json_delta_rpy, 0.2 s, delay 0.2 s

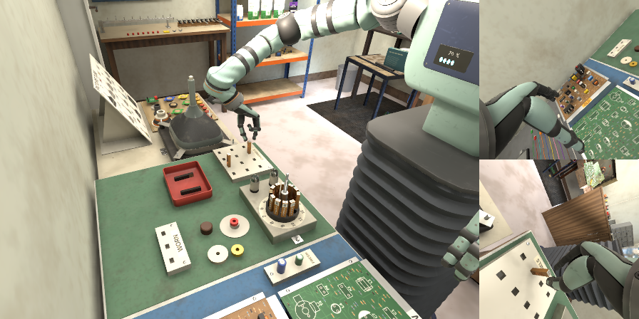R 341 -390 78, 8 38 -92, -100 1 -8, 9, tips 13 24 105, 13 54 106, 6 37 62. L 397 243 317, 0 0 -100, -100 0 0, 81, tips 13 10 103, 18 -89 104, 3 -90 105. Base. Camera 715 301 562, -36 -72 -59, -90 43 2

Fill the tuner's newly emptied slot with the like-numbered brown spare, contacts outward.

{"right": {"position": {"x": -0.1, "y": -0.5, "z": -4.2}, "grip": 0.00, "thumb": {"thumb_x": 0.0, "thumb_y": 4.4, "thumb_z": 0.0}, "index": {"index_x": 1.0, "index_y": -5.4, "index_z": 0.1}}}
